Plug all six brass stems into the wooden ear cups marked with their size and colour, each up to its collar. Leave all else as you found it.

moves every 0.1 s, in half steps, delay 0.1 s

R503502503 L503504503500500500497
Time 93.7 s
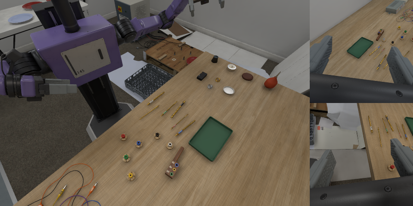C552 R427592340576547544563458435094e310594328 L547553401499528404406532511094e518604498

R500502497 L500506497503500500500
R494504489 L495514493507502498491
R480506471 L483530480514504497500
R467510451 L470550467522506493488
R453512436 L457568452534508490500
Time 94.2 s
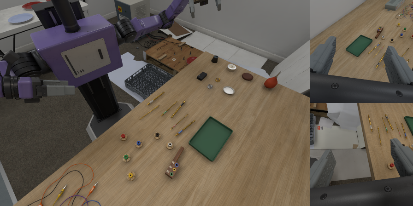C552 R425592338577547544563458435094e309596329 L545555399498532405406532513070e518604498

R447514427 L446584443542510487487
R452512434 L440592435546510485500
R462510449 L439598433547510484488
R477508468 L438598435549512485500
L439598436549512485489
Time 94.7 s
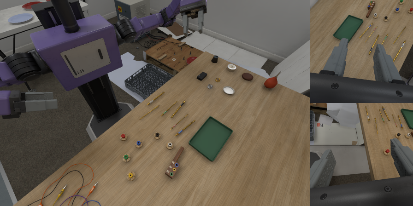C552 R415594326577546544563458435094e306602333 L534571387497557418411535528045e520599495

L438596438549512485500
L438596435549512485494
L436594436550512484500
L436594436549512485500
L438594438549512485500
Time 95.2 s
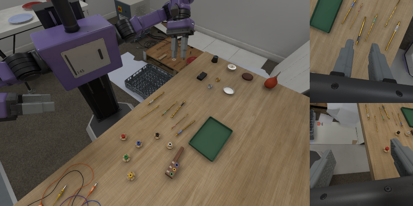C552 R414594324576547544563458435094e306603334 L521590374498581442417532547028e525587485

L439594439547510484500
L439592439547512484500
L439592439547512484500
L439590439549512485500
L439590439549512485500
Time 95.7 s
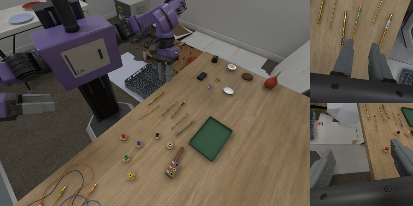C552 R414594324576547544563458435094e306603333 L508607362505596472425522562028e528571464

L439588439547512484500
L439588439547512484500e443464310
L442582442545510484500
L447576446542510487500
L457562455534508490500
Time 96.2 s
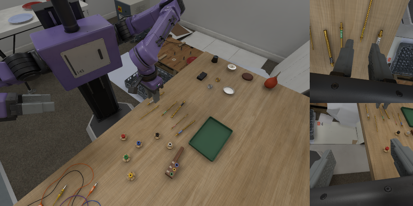C552 R414594324576547544563458435094e306603333 L496624350515599504431507572028e521562432

L469544469524506492500
L484528482513504495500
L493514493
hold
L501504501500500500500
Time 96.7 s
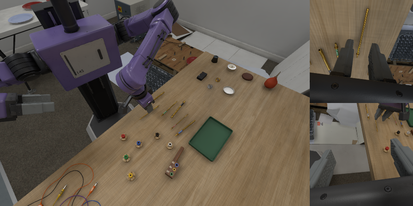C552 R414594324576547544563458435094e306603333 L491631345520597517434500575028e513563415

hold
hold
hold
hold
R507502504 L506502503
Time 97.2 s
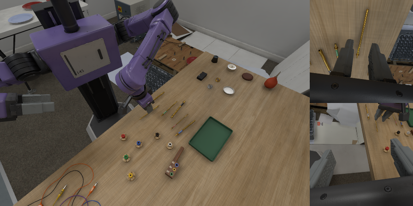C552 R414594324577547544563458435094e306603333 L491631344520597517434500575028e512563415

R509502502 L507504504
hold
hold
hold
hold
L501512501
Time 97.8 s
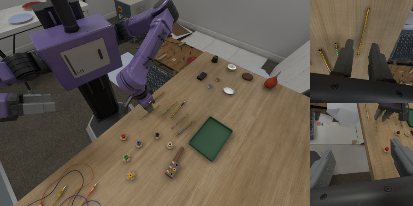C552 R414595324576547544563458435094e306602333 L491631345520597517434500575028e513563415

L500522500
L499536499
L497546497
L499546499
L500540500
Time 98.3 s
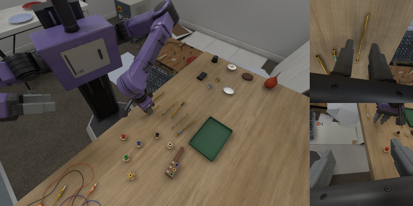C552 R414595324576547544563458435094e306602333 L491636344520597517434500575028e513565414

L501530501
L501520501
hold
L503510503
R504502501
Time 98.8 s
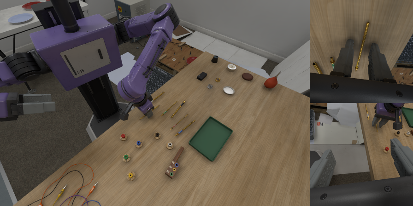C552 R414594325576547544563458435094e306602333 L491640344520597517434500575028e514567412

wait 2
L503506503500500500494
L503504503500500500472
hold
L503504500500500500500
hold
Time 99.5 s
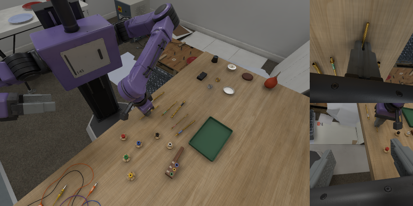C552 R414595325576547544563458435094e306602333 L491640344519597517434500575003e514567413

hold
L503504503
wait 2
L503498503
L501490501
L500476497496498502500
L497464492492496503500
L491456483482490505500
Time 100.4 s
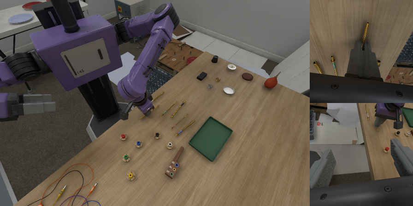C552 R414595325576547544563458435094e306602333 L490639344519597517434500575003e513567413

L485456472473484508500
L479460464464480510500
L475464459459478512500
L474468455457476512500
L474466455455476513500
